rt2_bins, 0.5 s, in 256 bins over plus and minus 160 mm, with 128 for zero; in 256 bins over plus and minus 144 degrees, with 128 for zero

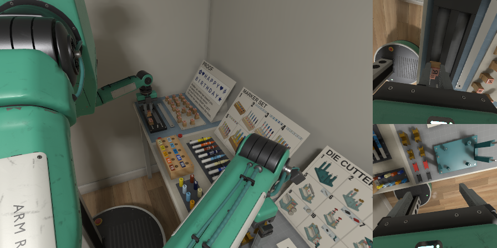R 404 -424 267, 0 0 -100, 0 -100 0, 110. L 336 425 71, 1 0 -100, 100 5 1, 19. Base. Camera 187 -626 740, 28 76 -59, 94 -34 1

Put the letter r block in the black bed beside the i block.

0 128 128 128 128 128 128 0 128 128 109 128 128 128 255 128 128 128
